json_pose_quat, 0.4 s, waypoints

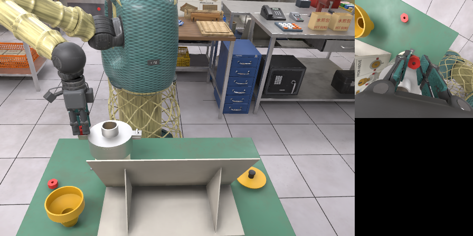R 646 -364 187, -1 -1 -100, -99 14 1, 27. Camera 1412 -339 728, -76 30 -57, 34 94 5
{"arm": {"position": [0.646, -0.364, 0.187], "rotation": [0.005, 0.655, -0.756, -0.001], "gripper": 0.027}}

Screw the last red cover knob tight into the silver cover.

{"arm": {"position": [0.646, -0.364, 0.188], "gripper": 0.042}}
